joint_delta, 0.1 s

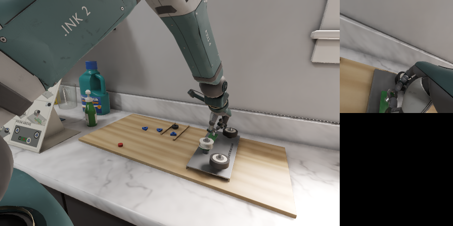R joints 2 40 95 6 17, 707 -4 65, 5 17 -98, 96 -28 0, 10, tips 17 26 107, 18 59 109, 6 45 64. Torso joints 689. Base. Camera 83 -232 362, 76 55 -34, 59 -80 3

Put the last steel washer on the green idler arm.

R500501500499500490t499502499i502493496m500500500 B500500500
